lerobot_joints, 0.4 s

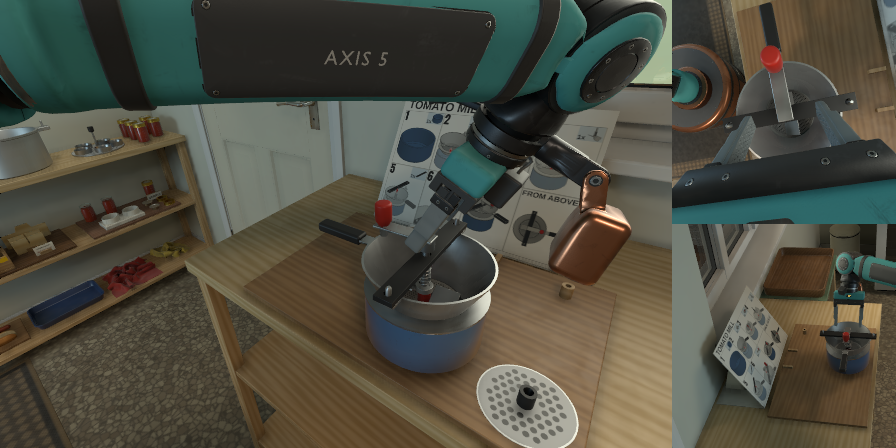R joints 9 10 86 24 99 57, 722 -3 203, -19 43 -88, 91 41 0, 80. Camera 459 -291 424, 35 79 -49, 89 -44 -7
{"j1.pos": 8.7, "j2.pos": 10.4, "j3.pos": 85.6, "j4.pos": 23.8, "j5.pos": 98.7, "j6.pos": 57.3, "grip.pos": 73}

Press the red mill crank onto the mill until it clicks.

{"j1.pos": 9.4, "j2.pos": 11.2, "j3.pos": 77.2, "j4.pos": 24.3, "j5.pos": 106.0, "j6.pos": 59.8, "grip.pos": 73}
